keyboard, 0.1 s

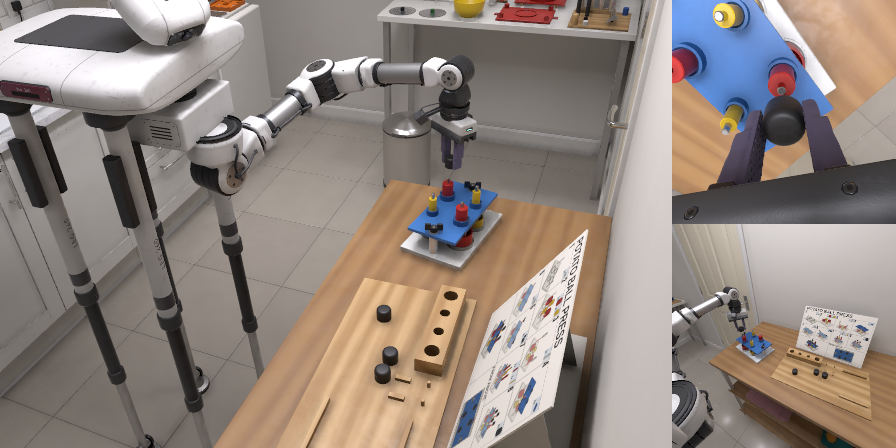R 234 786 1341, 0 100 -1, -51 0 86, 31. Base. Camera 967, -3 58 81, 100 6 0

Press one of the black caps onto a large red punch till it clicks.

> a1 f4 s1 x11
